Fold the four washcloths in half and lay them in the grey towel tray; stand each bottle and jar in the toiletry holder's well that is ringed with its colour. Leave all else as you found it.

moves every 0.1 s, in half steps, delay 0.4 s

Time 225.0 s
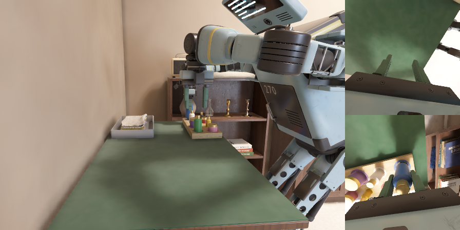C512 R524564581500600499492501600043e583494627 L519537441500600500598500518055e561493378

R499502498
R499504498
R500504500
R500504500
R500508500
R500510500
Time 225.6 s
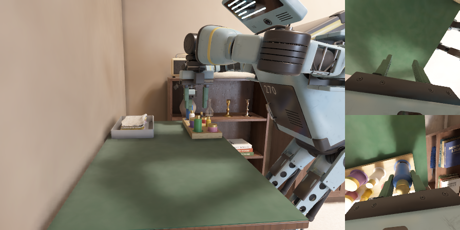C512 R524565581500600499492501600043e583494627 L519537441500600500598500518055e561493378

R500512500
R500512500
R500510500
R500510500
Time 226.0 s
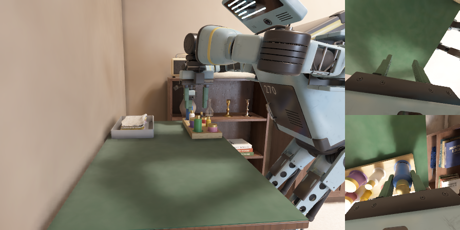C512 R524566581500600499492501600043e583495627 L519537441500600500598500518055e561493378

R500510500
R500510500
R502510499
R502510499
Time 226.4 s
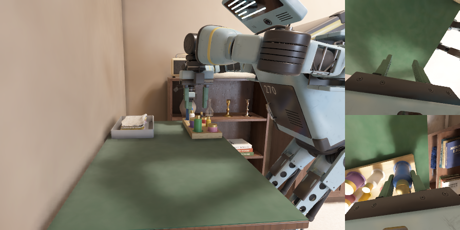C512 R524569581500600499492501600043e582495627 L519537441500600500598500518055e561493378

R500500500
hold
hold
hold
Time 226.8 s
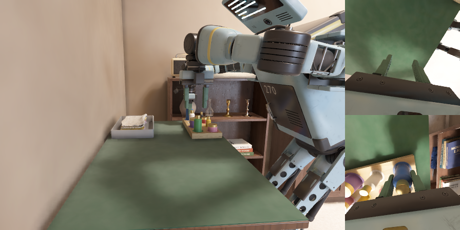C512 R524571581500600499492501600043e582496627 L519537441500600500598500518055e561493378

hold
hold
R500500500500500500515
hold
hold
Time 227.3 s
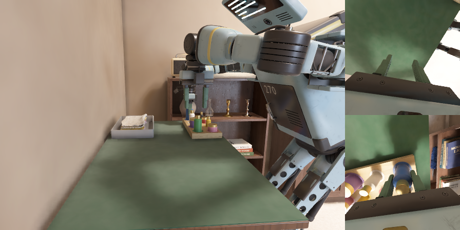C512 R524571581500600499492501600043e582496627 L519537441500600500598500518055e561493378

hold
R501498497
R501488497
R500476500
R500464500
R500454500
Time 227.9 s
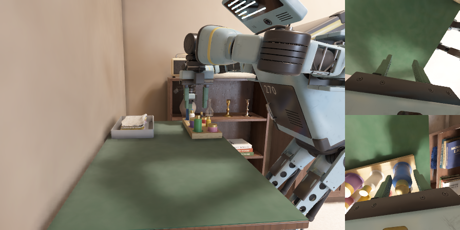C512 R524571581500600499492501600058e582496627 L519537441500600500598500518055e561493378

R500444500
R500440500
R499438496
R499440492502500499511
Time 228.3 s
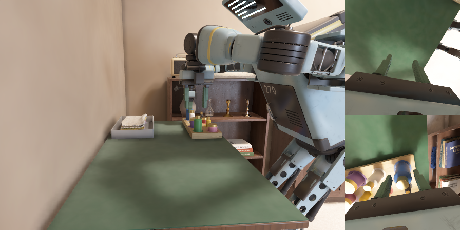C512 R524565581500600499492501600058e583495627 L519537441500600500598500518055e561493378

R502442482
R502446471500500500520e485478493
R504448464e483476487
R504448463500500500509e480474486
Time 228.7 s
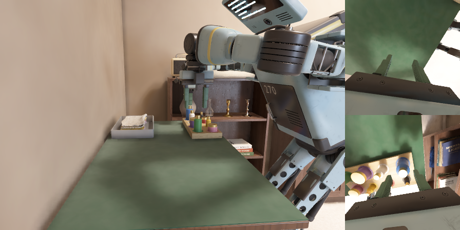C512 R524552580499600499492501600058e584492628 L519537441500600500598500518055e561493378

R504452463
R503450461501500497510
R503448461
R504450463500502500508
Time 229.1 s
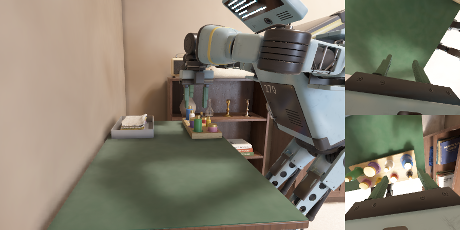C512 R525540574499600500492500600086e581487625 L519537441500600500598500518055e561493378

R505454466
R504458469500500500504
R501466474
R501476480
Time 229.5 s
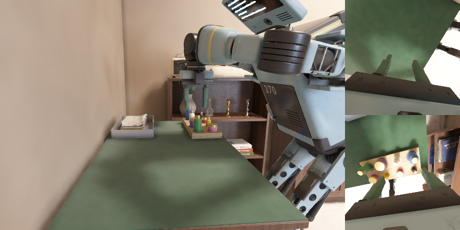C512 R525528566500600500492500600104e575482622 L519537441500600500598500518055e561493378

R502486489
hold
hold
hold
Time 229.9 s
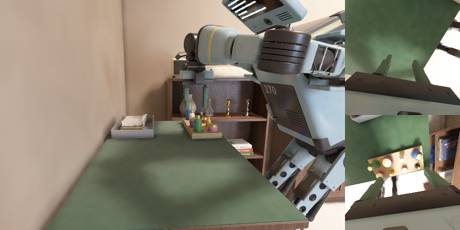C512 R526520559500600500492500600110e572478618 L519537441500600500598500518055e561493378

hold
hold
hold
hold
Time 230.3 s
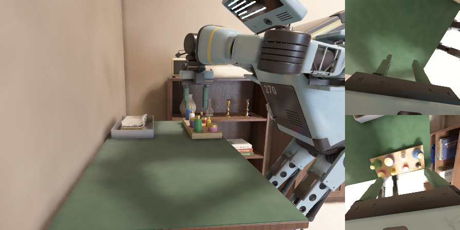C512 R526519558500600500492500600110e571478618 L519537441500600500598500518055e561493378

hold
hold
hold
hold
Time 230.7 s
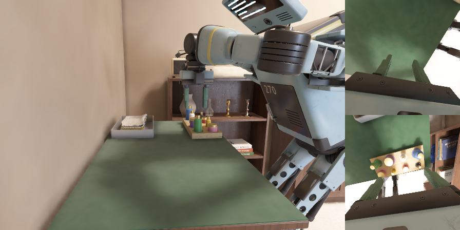C512 R526519558500600500492500600110e571478618 L519537441500600500598500518055e561493378

hold
hold
hold
hold
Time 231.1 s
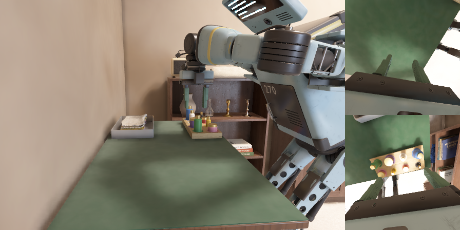C512 R526519558500600500492500600110e571478618 L519537441500600500598500518055e561493378

done
